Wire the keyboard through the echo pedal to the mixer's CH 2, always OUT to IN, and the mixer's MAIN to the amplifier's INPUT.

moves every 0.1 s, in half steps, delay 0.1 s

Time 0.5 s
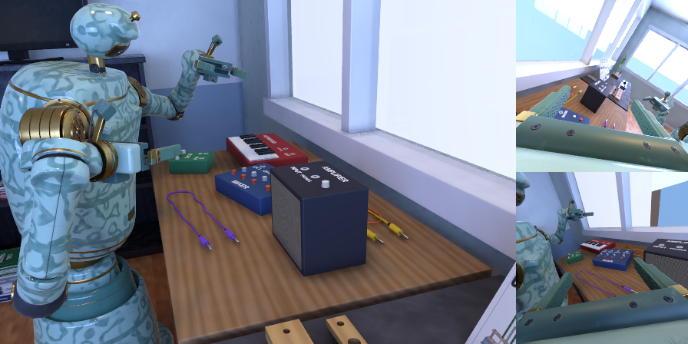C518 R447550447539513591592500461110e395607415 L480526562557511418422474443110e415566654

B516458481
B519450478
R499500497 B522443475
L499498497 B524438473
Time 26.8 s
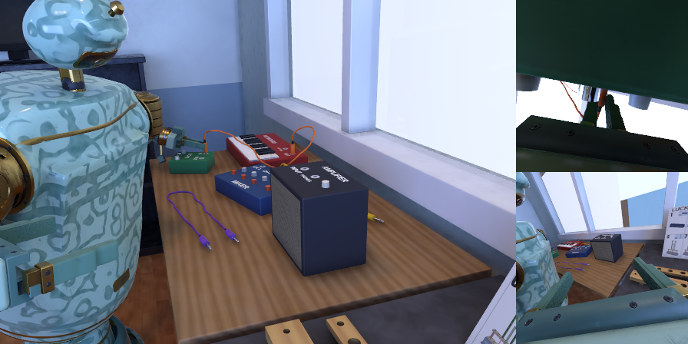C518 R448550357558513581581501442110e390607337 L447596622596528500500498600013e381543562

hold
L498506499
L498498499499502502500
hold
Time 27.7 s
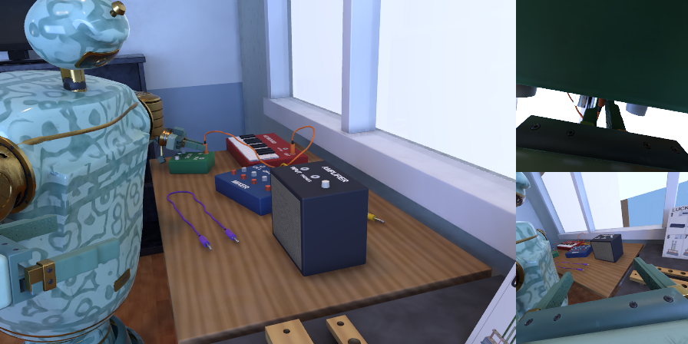C518 R448550358558513581581500442110e390607337 L447597622596529499501499600013e382543563

hold
hold
hold
L497498501
L485492499
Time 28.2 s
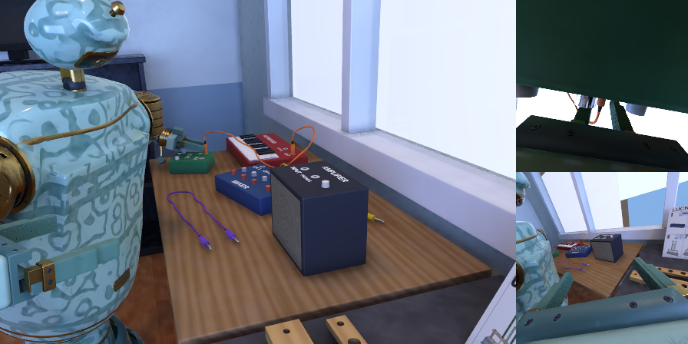C518 R448550358558513581581500442110e390607337 L446597622596529499501499600029e381543563

L470486499
L451478501
L442464501501500498506e491470491
L459432494507504495500e500438496
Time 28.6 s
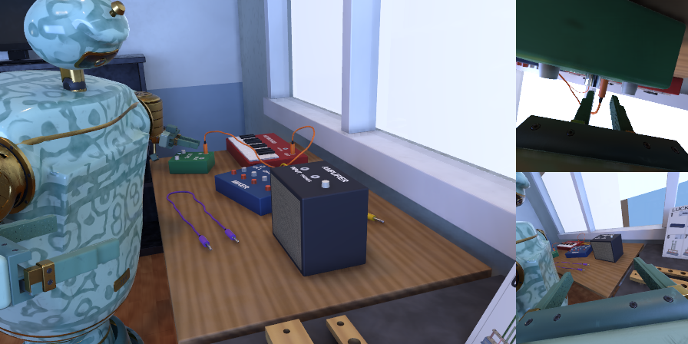C518 R448550358558513581581500442110e390607337 L439593622596529499501499600029e380542561

L486402482514510489500e511412496
L517394459525520481500e520410496
L540402439535526473500e526420497
L558418426543532465500e526438497
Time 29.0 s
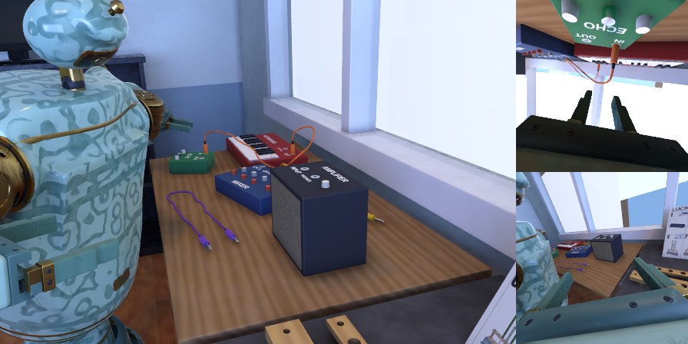C518 R448550358558513581581501442110e390607337 L438574617598520494510484598035e381526560

L565432420546534464500e521458497
L567444415546534464500e516474499
L568454413546536464500e511486501
L571462412547536463500e514494509
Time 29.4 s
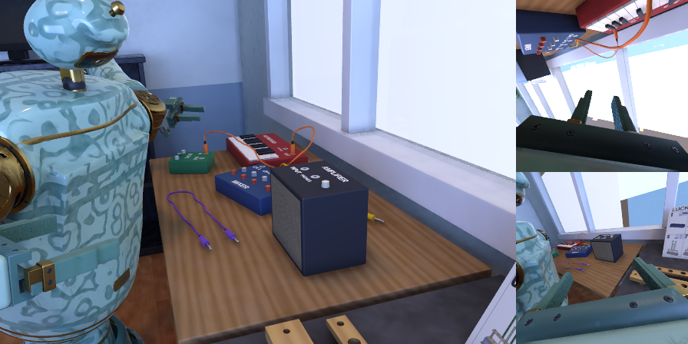C518 R448550358558513581581500442110e390607337 L451561600597503475523449583035e386515559

L571468412547536463500e526490515
L571474412546536464500e542486518
L572480410546536464500e542492518
L572486410546534464500e529506518
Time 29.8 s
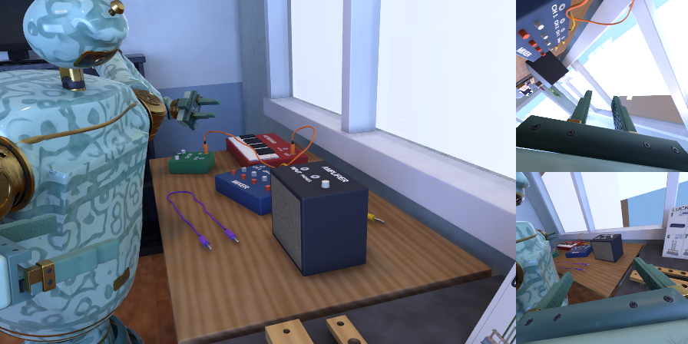C518 R448550358558513581581501442110e390607337 L466554582586493450524420554035e391512561

L572488410547534463500
L571492412549536463500
L573498413548534465500
L573502413548534465500
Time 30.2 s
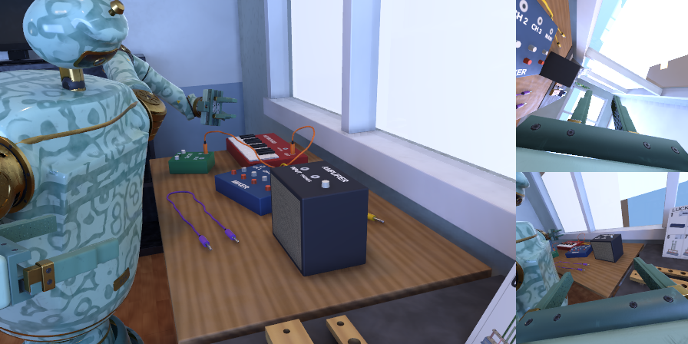C518 R448550358558513581581500442110e390607337 L480552566572493431513404523035e397514565

L571504412548534465500
L572508415548534465500
L574512416549534463500
L573516417548534465500
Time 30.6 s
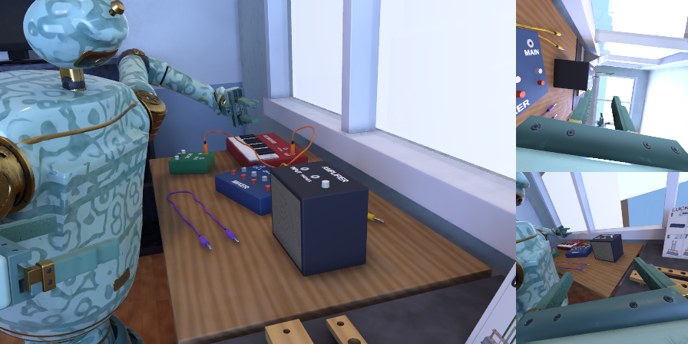C518 R448550358558513581581500442110e390607337 L495553548552504415490401489035e407519571

L574520420548532465500
L574522420546532464500
L576526421549532463500
L577532424549532463500
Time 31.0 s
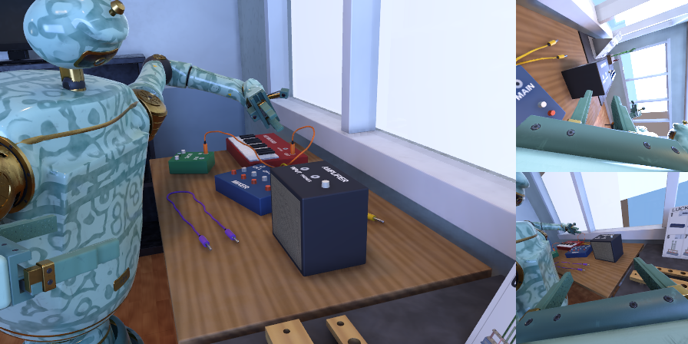C518 R448550358558513581581500442110e390607337 L512558529532527409457418461035e423524575

L578534424549532463500
L578540424548534465500
L579546427547532463500
L580552430547530463500
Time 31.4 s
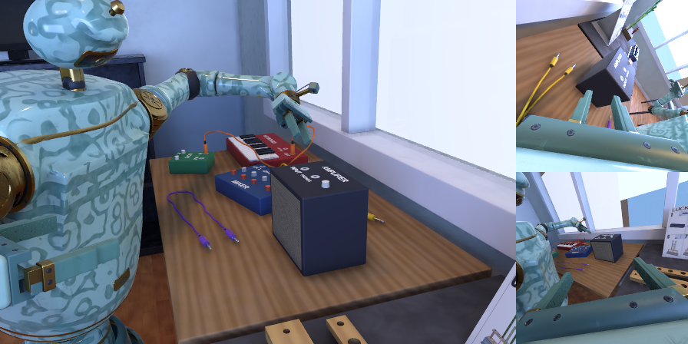C518 R448550358558513581581500442110e390607337 L528566513519551416430447452035e444535575

L581556432547530463500
L578566435543528465500
L571578441542526469500
L556592453535522473500
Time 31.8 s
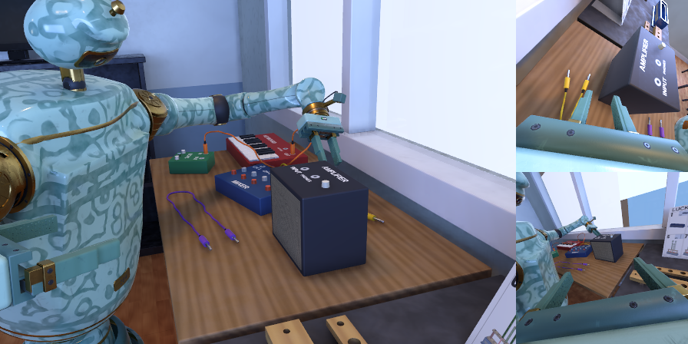C518 R448550358558513581581501442110e390607337 L543580500517571432411481459035e467554566

L541598466526518477500
L522586482516510485500
L510562494508504493500
L503532499
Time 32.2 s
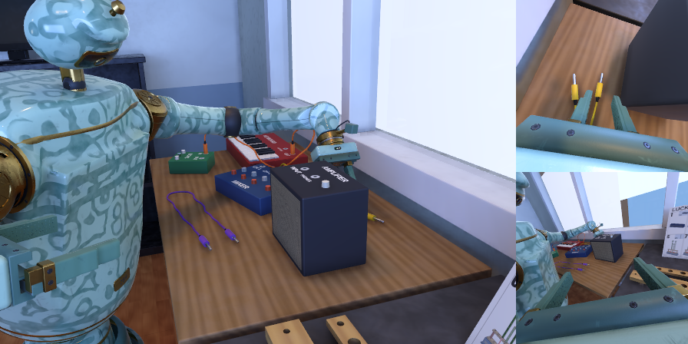C518 R448550358558513581581501442110e390607337 L550599494519579442405498467035e476562558

L500510500
hold
hold
L505508489501498498492
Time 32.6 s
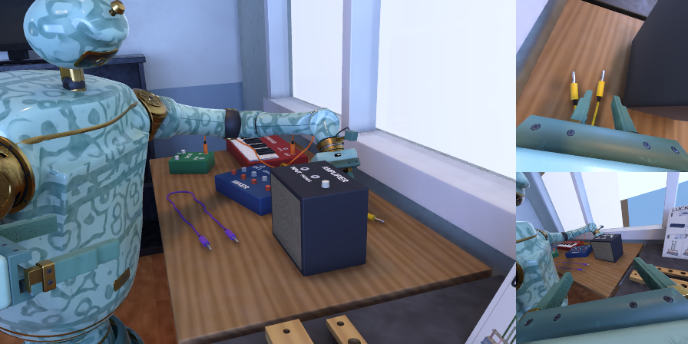C518 R448550358558513581581500442110e390607337 L551602494519580443405499468035e476563557

L509518477
L509534471502498501500
L509544476500496500500
L505542485
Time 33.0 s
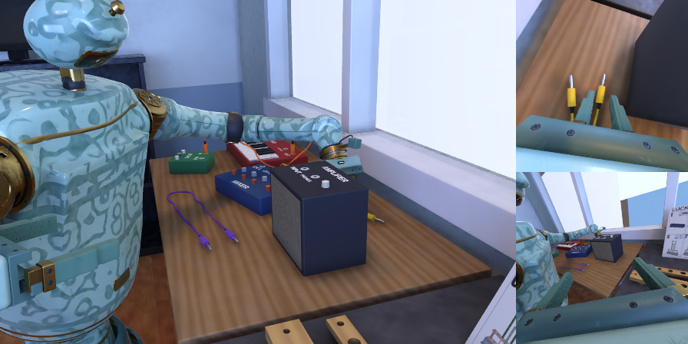C518 R448550358558513581581501442110e390607337 L553607489520580444406500466027e478566555

L500530496
L500516500
L500508500
hold
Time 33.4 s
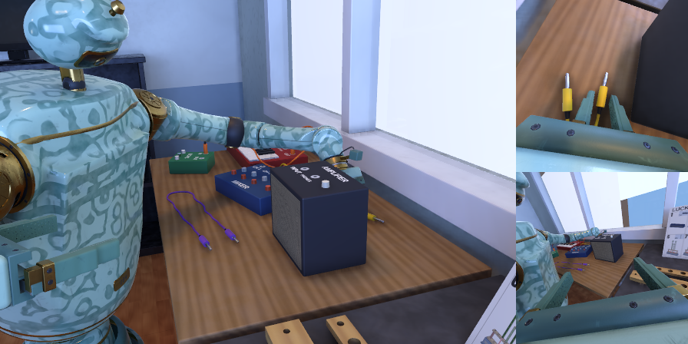C518 R448550358558513581581500442110e390607337 L553613488521580443406500465027e478569553

hold
L499498502500500500472
hold
hold
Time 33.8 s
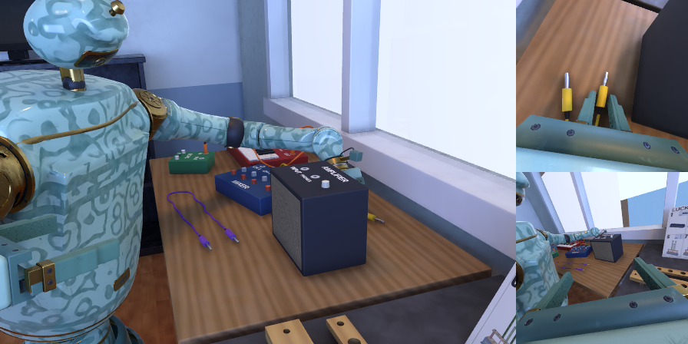C518 R448550358558513581581500442110e390607337 L553613488521580443406500465014e478569553

hold
L498496499
L498482499
L500464500
L500446500
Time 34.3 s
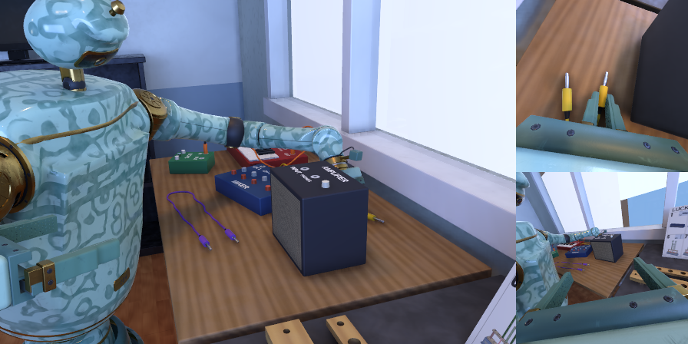C518 R448550358558513581581501442110e390607337 L553612488521580443406500465013e478569553

L500442500
L500460500
hold
L500498500
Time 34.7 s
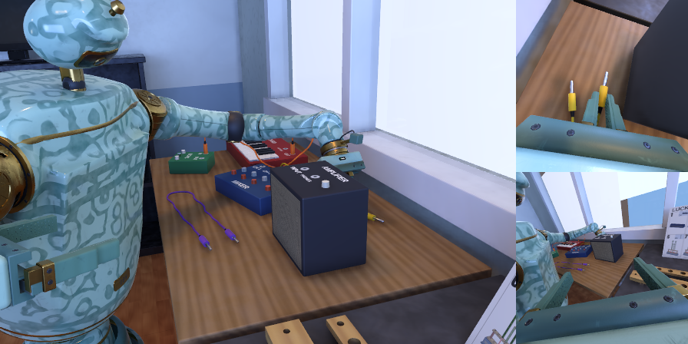C518 R448550358558513581581500442110e390607337 L553602488521580443406500465013e479565554

hold
hold
L482482518508500502500
L467466537513500504500
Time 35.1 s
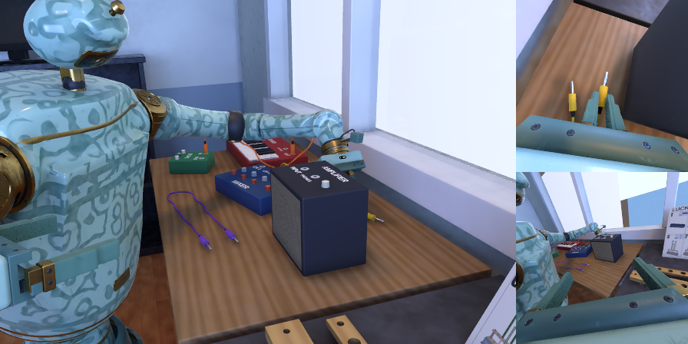C518 R448550358558513581581501442110e390607337 L553602488521580444406500465013e479565554

L447452559517500506500
L434450573521500508500
L425454582524500509500
L422458585523502511500
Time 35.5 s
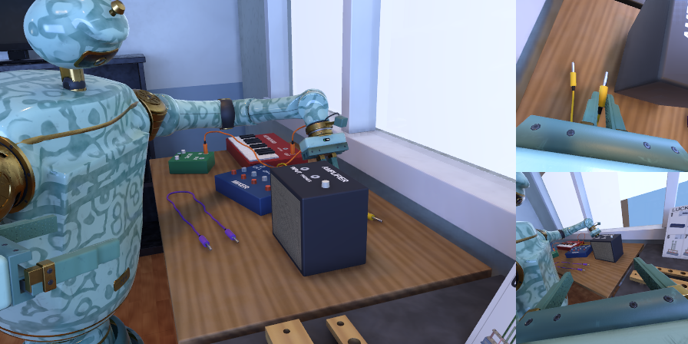C518 R448550358558513581581500442110e390607337 L541592501518588455406501465013e472557562

L421464586523502511500
L420468588524500509500
L419474590524500509500
L417476591523500511500
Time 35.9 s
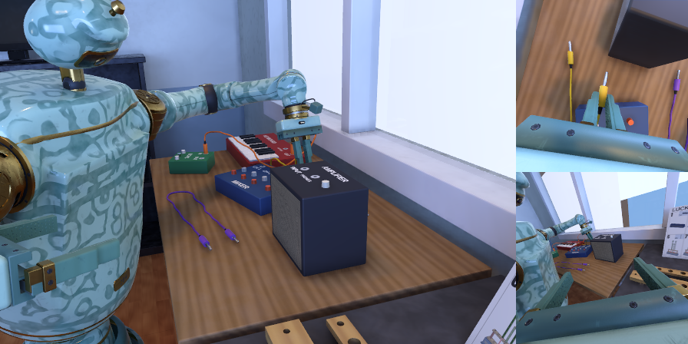C518 R448550358558513581581501442110e390607337 L525585519512595470406501465013e460546570

L417480591523500511500
L416484593526502510500
L416486593526502510500
L416488593525500512500e418454505
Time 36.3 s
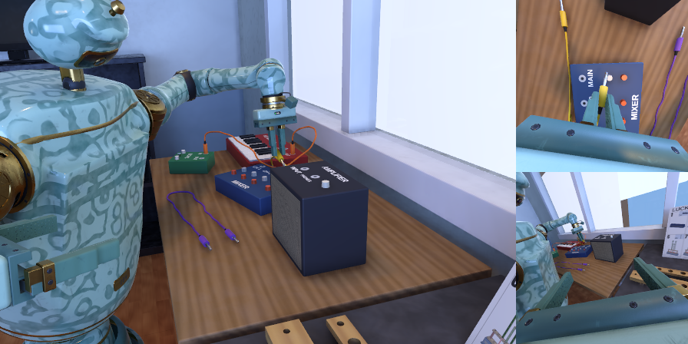C518 R448550358558513581581501442110e390607337 L510582535507599485406501466013e443536576

L416490593527500513500e420458500
L416492593528500511500
L416494593528500511500
L413496594530500512500
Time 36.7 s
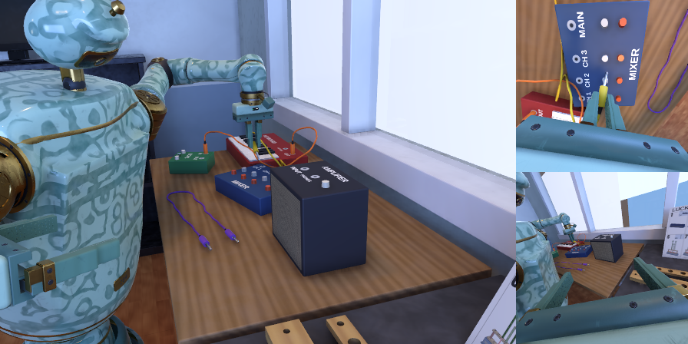C518 R448550358558513581581500442110e390607337 L491580556499600506406501466013e426526576

L415498594532500513500e427454476
L415498594534500512500e433458473
L415502594536500513500e441460470
L415504594538500514500e448460469
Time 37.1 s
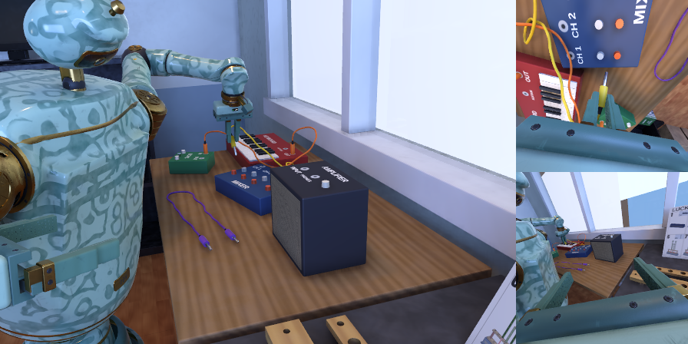C518 R448550358558513581581500442110e390607337 L474580575491596528406501466013e410517571

L416506593540502515500e459464469
L418508594543502516500e471468473
L418512594549500519500e488470479
L422514589553500519500e506474487
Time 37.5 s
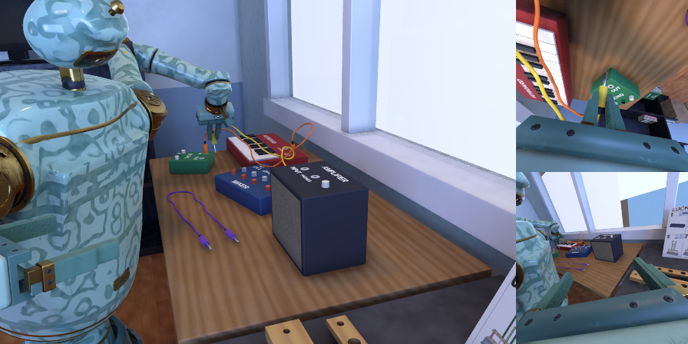C518 R448550358558513581581501442110e390607337 L456582595481582554406500467013e401509565

L441514567546502515500
L462510542534502512500
L480504519519500507500e526488501
Le513492500
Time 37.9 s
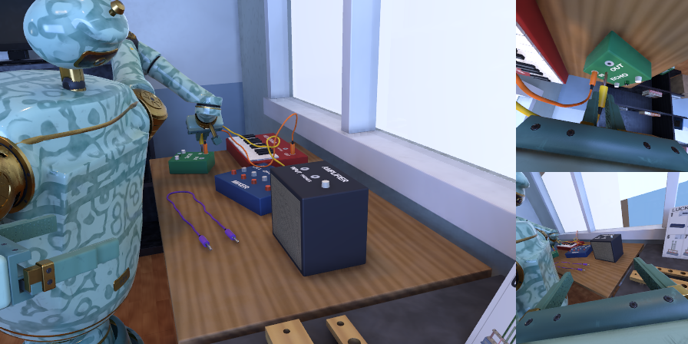C518 R448550358558513581581500442110e390607337 L446584607474561575406500467013e404505564

hold
hold
hold
hold
L499500502
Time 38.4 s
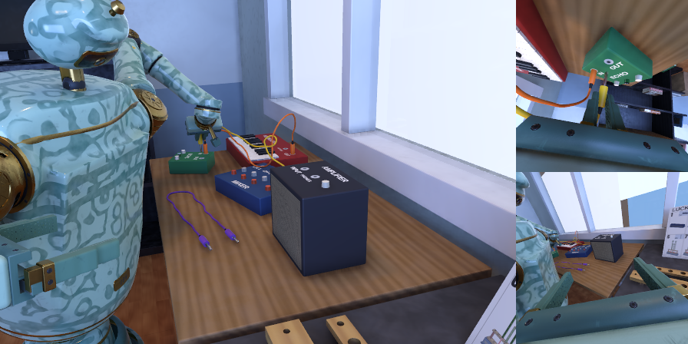C518 R448550358558513581581501442110e390607337 L445584607473560575406500467013e405504564

L499502502
hold
hold
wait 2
L497510501
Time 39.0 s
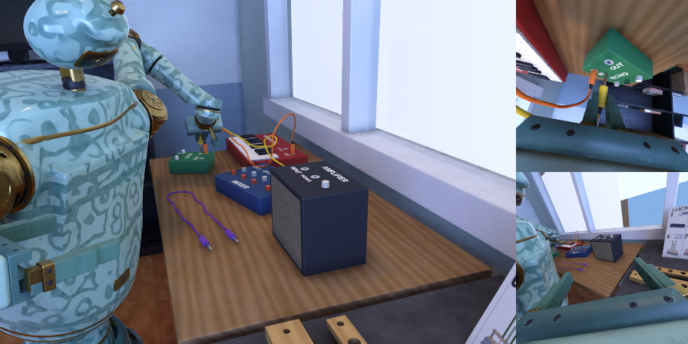C518 R448550358558513581581500442110e390607337 L445585607473560575406500467013e405505564

L497522501e517502506
L498524499501500498500e522498506
L498518499e521496503
L498512499e516496503
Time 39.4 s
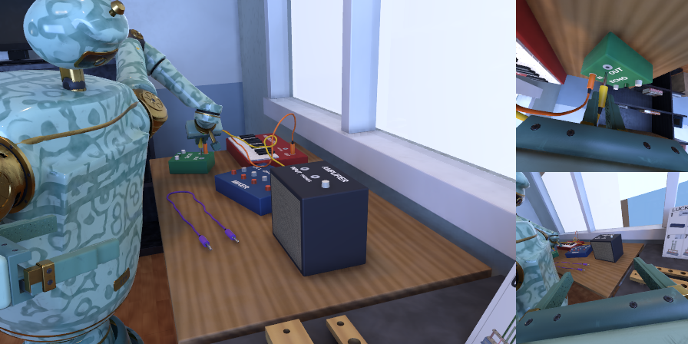C518 R448550358558513581581501442110e390607337 L445588608474560576406500467013e408505565

L500512500e516498503
L500512500e517498501
L498512499e517498501
L498508499
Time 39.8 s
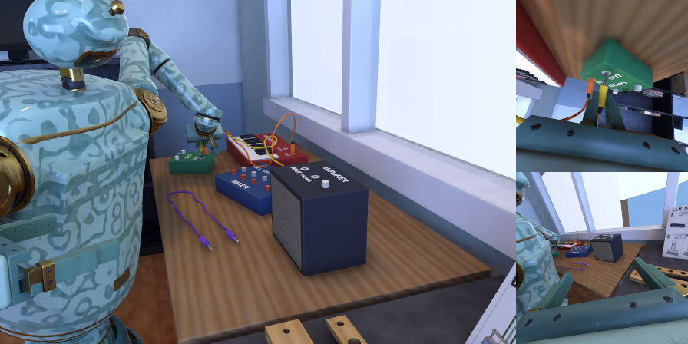C518 R448550358558513581581501442110e390607337 L445591607474560576406501467013e412504565

hold
hold
hold
L497508501
L497518501e520504505
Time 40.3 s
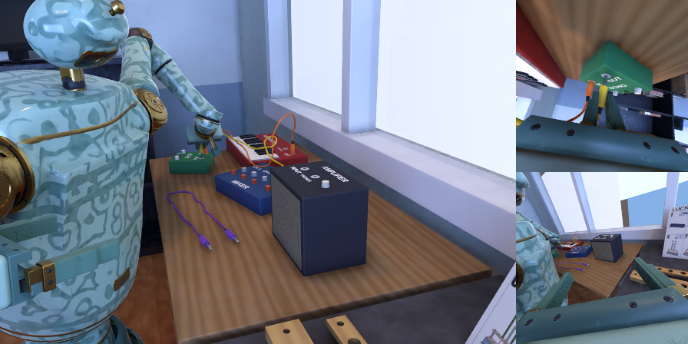C518 R448550358558513581581501442110e390607337 L445592607474560576406501467013e413504566

L498524499e528504507
L498530499e527508508
L497530501
L497534501
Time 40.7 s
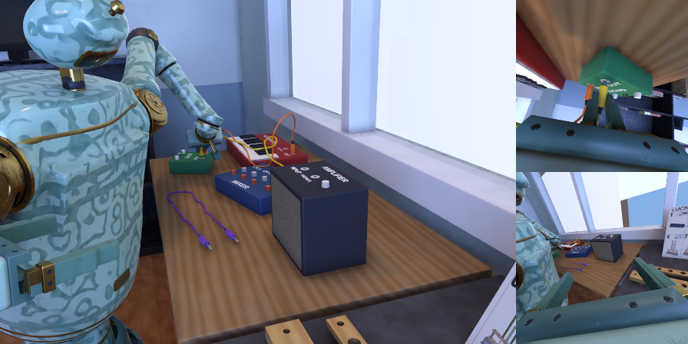C518 R448550358558513581581501442110e390607337 L445595607474559577406501467013e417505567

L497524501
hold
hold
hold
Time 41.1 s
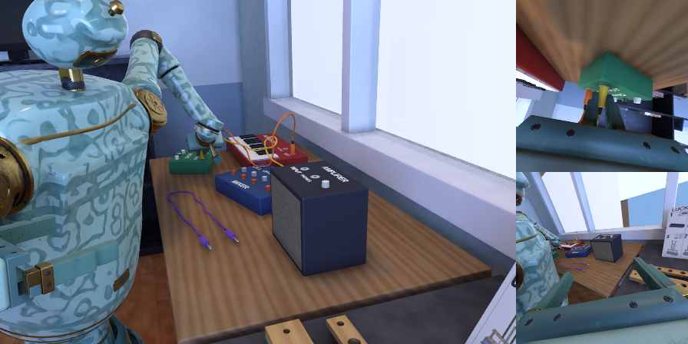C518 R448550357558513581581501442110e390607337 L445597607474558577406502467013e419506568

L497506501495500502500
L498498499496500503500
hold
hold
hold
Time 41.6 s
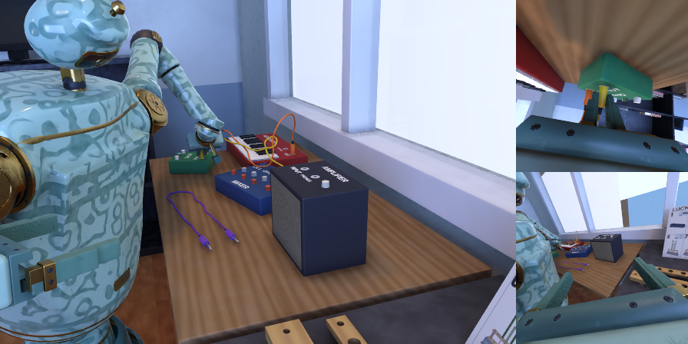C518 R448550358558513581581501442110e390607337 L445597607474559576406500467013e419505567

hold
L498500499500498500517
hold
L500500500500500500500
hold
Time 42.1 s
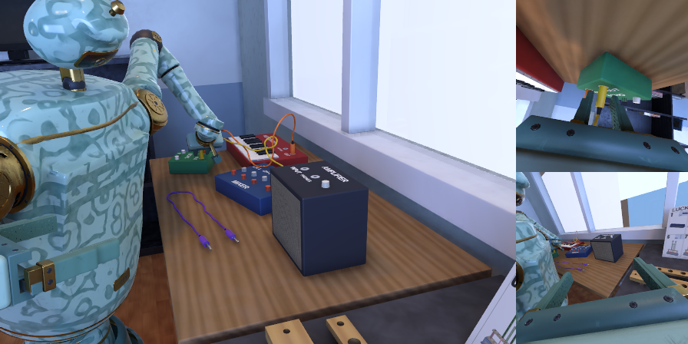C518 R448550358558513581581500442110e390607337 L445597607473559576406501467030e419506567

L501498498
L503488490
L507476477
L511462463
L520452450500500500497
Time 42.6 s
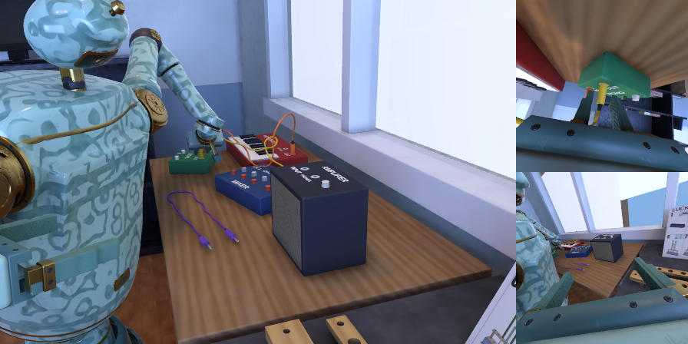C518 R448550358558513581581500442110e390607337 L446595605474559576406500467030e419504566

L543454438495500497500e503484490
L566464432489498495500e513498500
L580474430483498494500e529510509
L586480428481498493500e540518515
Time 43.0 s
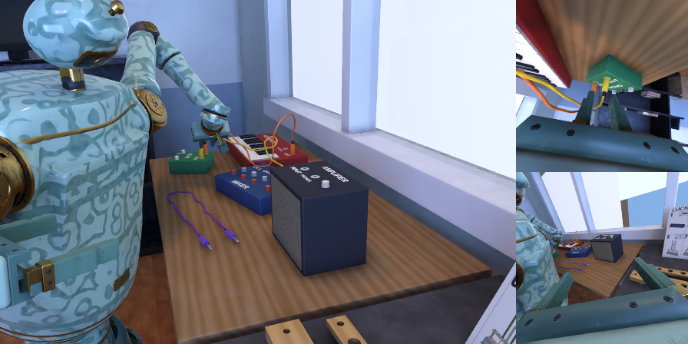C518 R448550358558513581581500442110e390607337 L454586592475562574406501467027e420500564

L590484428480496490500e547528518
L592490429480496490500e555536520
L594494430477498491500e559542521
L594498428474498490500
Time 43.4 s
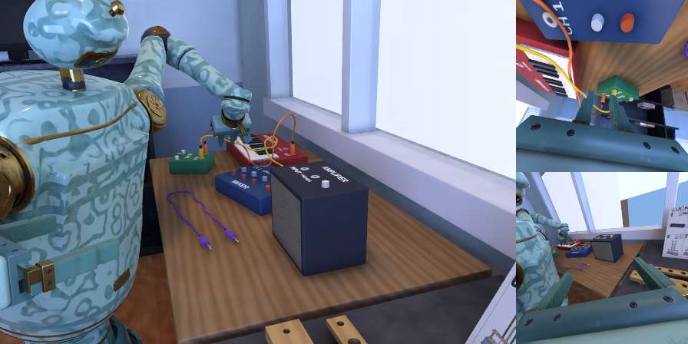C518 R448550358558513581581501442110e390607337 L473582577477573564406502465027e429505567

L594502428473496487500
L596508429473496487500
L596512429471498486500
L596514429468498484500
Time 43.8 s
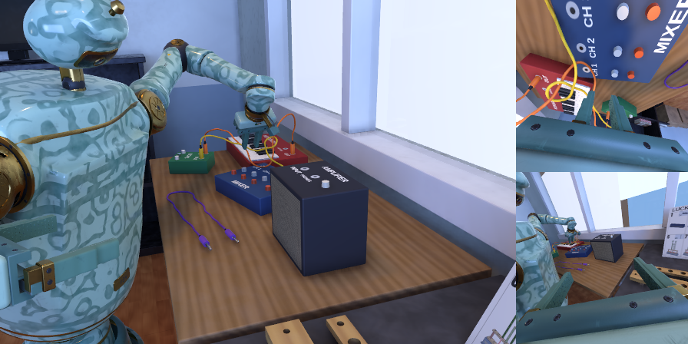C518 R448550358558513581581500442110e390607337 L492582562483585549407503463027e443515571

L591516435468496484500
L587518439465494485500e550540493
L587524438461494484500
L593528431459496480500
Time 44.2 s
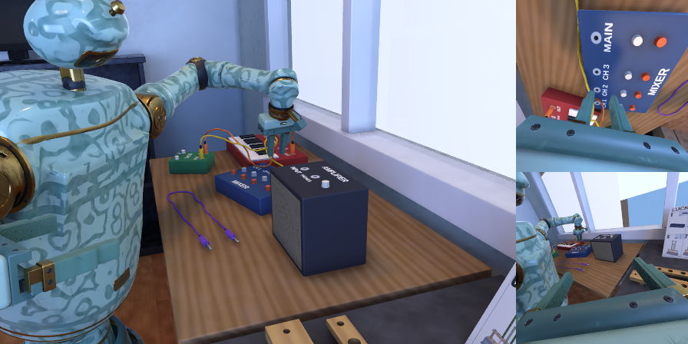C518 R448550358558513581581500442110e390607337 L511585548490595528408502460027e455527571

L595536430453494478500
L595540430448494475500
L588546436442492472500
L578550440440492471500
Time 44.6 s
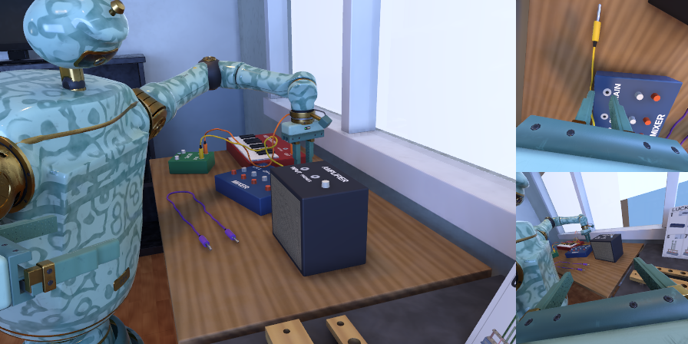C518 R448550358558513581581501442110e390607337 L531592533503600497410501457027e464527566

L559544455449494473500
L538532472461496479500
L519518487477496487500
L508506497
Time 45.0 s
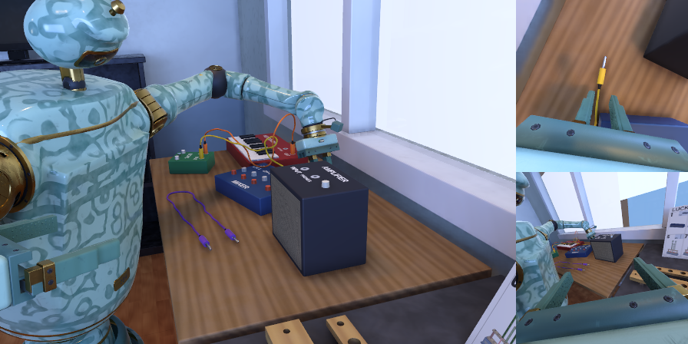C518 R448550358558513581581501442110e390607337 L543601523519591464411500454027e466534567

hold
L500500500498500499500
hold
L499500502
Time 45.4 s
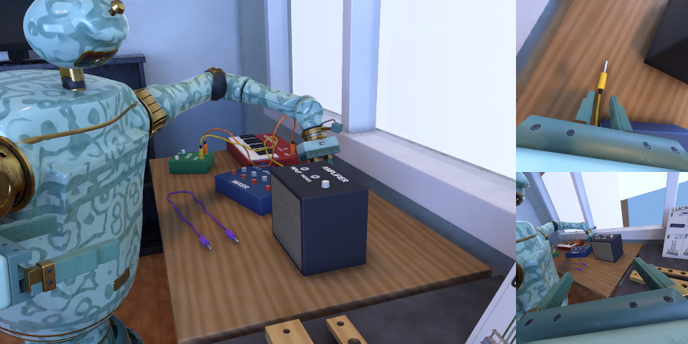C518 R448550358558513581581500442110e390607337 L544602522521589460412500453027e466535567

hold
L504504491
L512512479
L519526469500498500500
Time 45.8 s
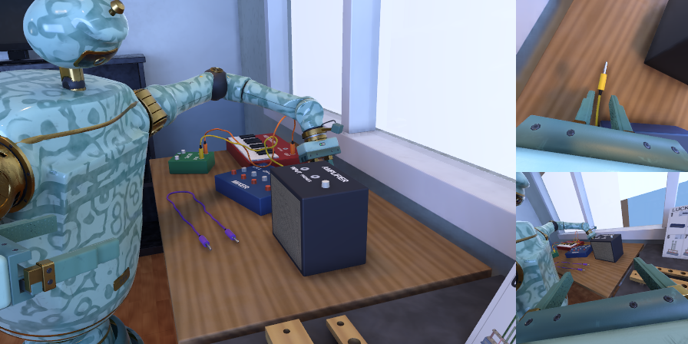C518 R448550358558513581581500442110e390607337 L545603521521589460412500453027e466535567

L520538467
L514540476
L507534490501500498500e516512490
L501522498e505514498
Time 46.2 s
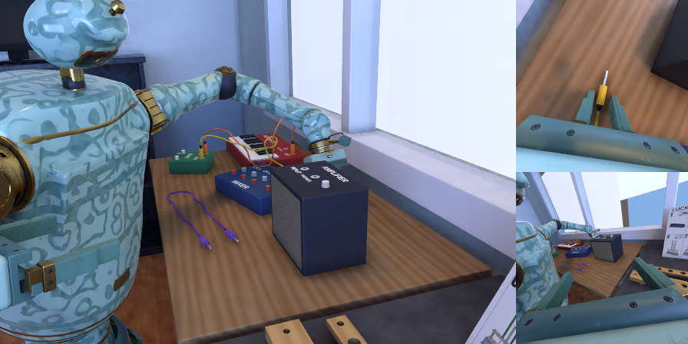C518 R448550358558513581581501442110e390607337 L548610515521589460412499452027e473534562

L499512502
hold
hold
L498500499500500500473
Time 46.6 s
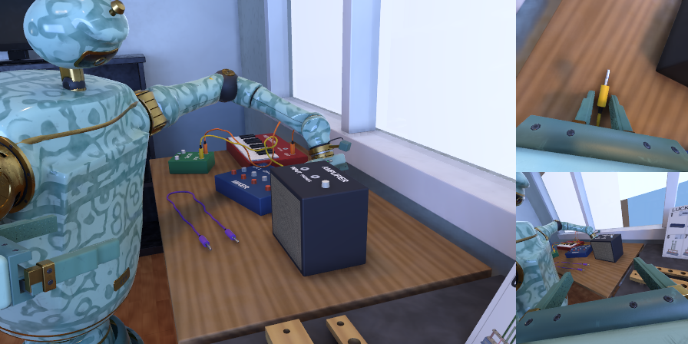C518 R448550358558513581581500442110e390607337 L549613515522589460412500452027e474536562

hold
hold
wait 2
L500486500
L500470500
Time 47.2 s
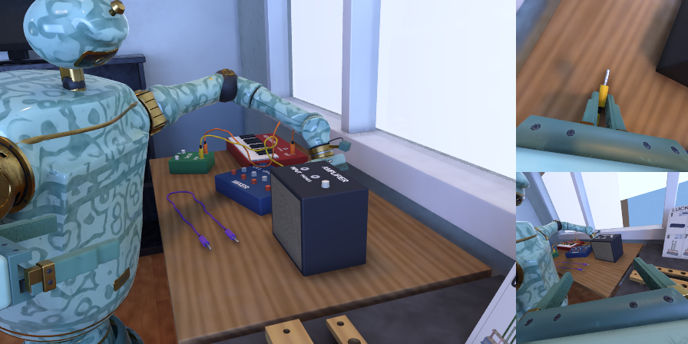C518 R448550358558513581581500442110e390607337 L549613515522589460412500452013e474536562

L500452500
L498442499
L498454499
L500478500
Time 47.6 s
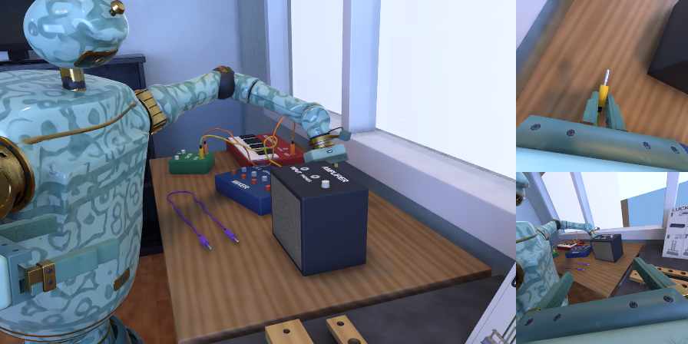C518 R448550358558513581581500442110e390607337 L549605515522589460412500452013e472533563

hold
hold
hold
hold
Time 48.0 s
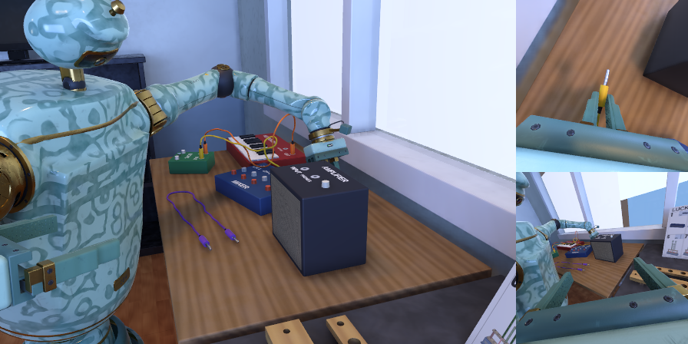C518 R448550358558513581581501442110e390607337 L549602515522589460412500452013e472532563

L488474512506498505500
L476448526515496514500
L459426545527494522500
L444422562538492532500
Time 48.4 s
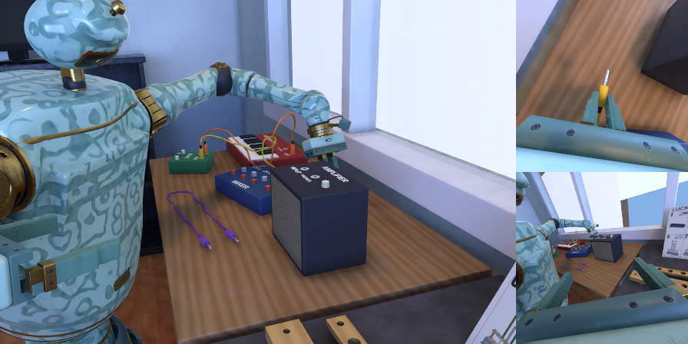C518 R448550358558513581581501442110e390607337 L547597518519592465413499451013e470530564

L432430576546490538500
L424442585551488542500e497444483
L420458588553488543500
L424472585552488545500
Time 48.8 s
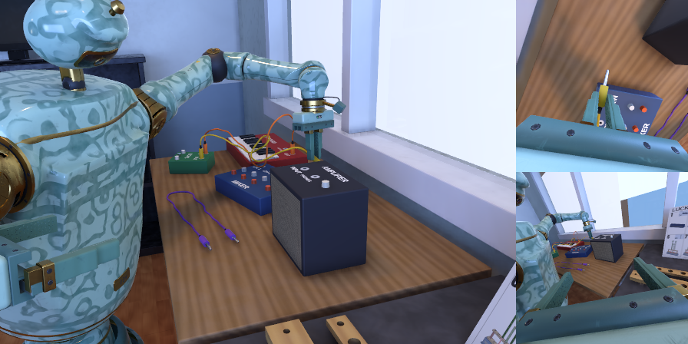C518 R448550358558513581581501442110e390607337 L533583533497600494417494444013e467520562

L428484581554488546500
L431492575554488544500
L437500567554490544500
L445504560553490543500
